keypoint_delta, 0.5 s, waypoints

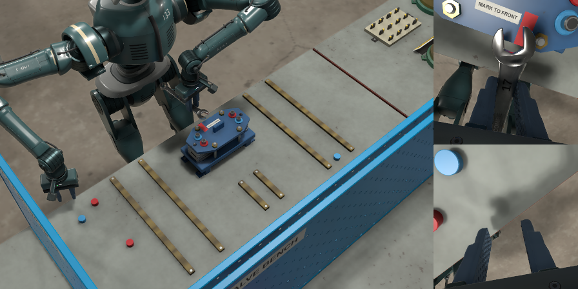R -509 1511 935, 0 100 0, -97 0 -23, 35. L -88 1375 1218, 0 100 0, -70 0 -72, 20. Base. Camera 2364, 0 80 61, 100 0 0

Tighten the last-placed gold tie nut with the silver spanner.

R500500500 L457536478515500512484500485 B500500500
